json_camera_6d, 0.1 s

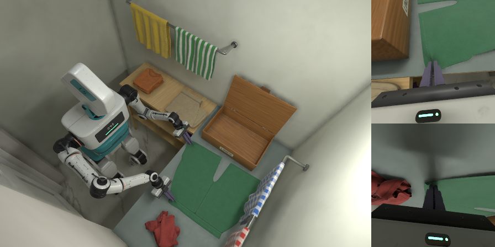R -86 488 1433, 44 70 55, 56 -70 45, 2. L 33 141 1646, 45 70 55, -56 70 -44, 6. Base. Camera 2303, 5 -51 -86
{"right": {"position": [-0.086, 0.488, 1.433], "rotation": [-0.705, -0.110, 0.701, 0.555, -0.701, 0.448], "gripper": 0.002}, "left": {"position": [0.033, 0.141, 1.646], "rotation": [0.698, 0.107, -0.708, -0.557, 0.703, -0.443], "gripper": 0.006}, "base": [0.000, 0.000, 0.000]}

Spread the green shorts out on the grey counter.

{"right": {"position": [-0.087, 0.489, 1.437], "rotation": [-0.707, -0.115, 0.697, 0.555, -0.702, 0.447], "gripper": 0.001}, "left": {"position": [0.032, 0.141, 1.651], "rotation": [0.703, 0.115, -0.702, -0.555, 0.706, -0.441], "gripper": 0.007}, "base": [0.000, 0.000, 0.000]}
